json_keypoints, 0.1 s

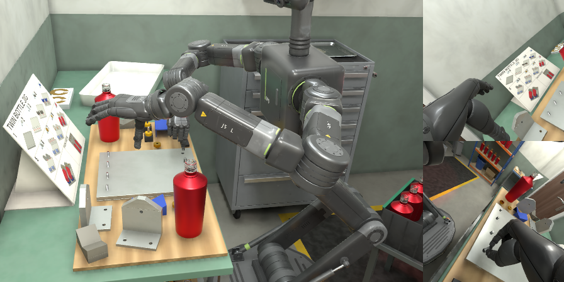R 359 -99 68, 0 0 -100, 0 100 0, 0, tips 17 37 124, 16 57 126, 7 45 64, -10 43 57, -22 42 51. L 569 271 308, 37 -28 -89, -80 40 -46, 96, tips 15 12 123, 21 -106 124, 4 -106 125, -13 -107 122, -28 -104 102. Base. Camera 545 1196 762, -19 -87 -46, -98 19 5
{"right": {"points": [358.7, -99.1, 188.3, 358.8, -108.7, 68.3, 358.8, -88.7, 68.4], "thumb": [17.1, 37.0, 124.5], "index": [15.8, 57.4, 125.8], "middle": [6.7, 44.6, 64.0], "ring": [-10.1, 43.0, 56.7], "little": [-22.2, 41.9, 51.5]}, "left": {"points": [525.3, 304.9, 414.4, 523.0, 293.8, 281.6, 615.4, 247.7, 334.4], "thumb": [15.0, 12.0, 123.1], "index": [21.1, -105.7, 124.2], "middle": [4.0, -106.2, 125.3], "ring": [-12.6, -106.9, 121.5], "little": [-28.2, -104.4, 102.2]}, "base": [0.0, 0.0, 0.000]}

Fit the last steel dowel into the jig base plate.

{"right": {"points": [359.1, -98.7, 177.9, 359.2, -108.4, 57.8, 359.1, -88.1, 57.9], "thumb": [16.9, 44.4, 122.3], "index": [16.9, 49.5, 123.4], "middle": [6.7, 44.6, 64.2], "ring": [-10.4, 42.5, 55.9], "little": [-21.9, 41.8, 51.6]}, "left": {"points": [525.3, 304.8, 414.4, 523.0, 293.8, 281.6, 615.4, 247.7, 334.4]}}
